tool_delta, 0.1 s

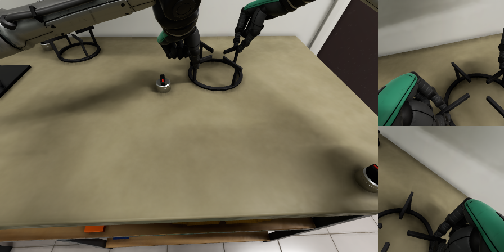R 142 220 475, -31 94 -13, -39 -1 92, 0, tips 15 36 124, 17 52 125, 7 44 73, -10 40 65, -22 39 58. L 15 223 390, 31 94 13, 39 0 -92, 0, tips 16 -39 124, 18 -54 125, 6 -43 72, -10 -40 63, -21 -39 57. Base. Camera 284, 1 77 63, 100 -1 0

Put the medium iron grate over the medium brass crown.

R501500500500500500500t503527488i504473486m500500497r500500497l501500498 L501500499500500500500t502472488i503526486m500500497r500500498l501499498 B500500500
